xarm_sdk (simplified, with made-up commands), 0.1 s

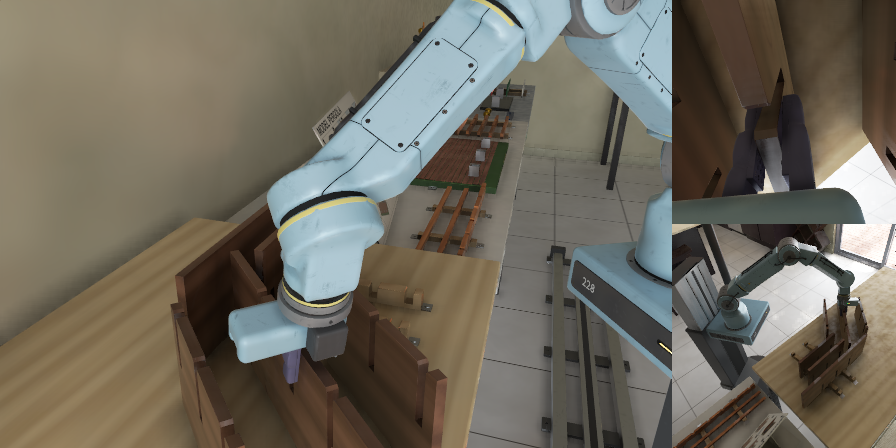R 652 155 114, 6 -26 -96, -97 -24 0, 11. Base. Camera 720 646 482, -18 -90 -39, -98 20 0
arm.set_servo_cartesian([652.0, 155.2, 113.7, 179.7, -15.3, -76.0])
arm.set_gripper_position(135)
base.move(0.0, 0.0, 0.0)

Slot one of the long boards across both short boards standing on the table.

arm.set_servo_cartesian([652.0, 155.2, 112.7, 179.8, -15.5, -76.0])
arm.set_gripper_position(0)
base.move(0.0, -0.1, 0.0)
